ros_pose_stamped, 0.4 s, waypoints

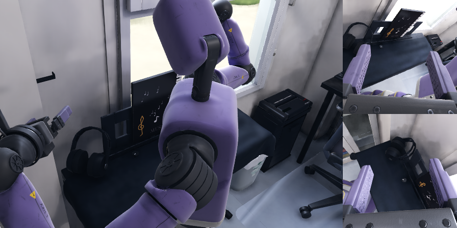R 149 -292 1253, 80 23 -55, 40 -89 22, 68. L 320 98 1241, 8 -97 -23, -89 -17 43, 68. Camera 39 539 1634, 7 -79 -61, -99 -14 7
right_pose: {position: {x: 0.1491, y: -0.2920, z: 1.2531}, orientation: {x: -0.847, y: -0.236, z: -0.476, w: 0.005}}
right_gripper: {position: 0.0680}
left_pose: {position: {x: 0.3200, y: 0.0976, z: 1.2411}, orientation: {x: 0.682, y: -0.387, z: 0.349, w: 0.513}}
left_gripper: {position: 0.0680}

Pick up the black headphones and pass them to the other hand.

right_pose: {position: {x: 0.2536, y: -0.3537, z: 1.1761}, orientation: {x: -0.920, y: -0.052, z: -0.379, w: -0.087}}
left_pose: {position: {x: 0.3392, y: 0.0306, z: 1.2364}, orientation: {x: 0.733, y: -0.378, z: 0.277, w: 0.493}}
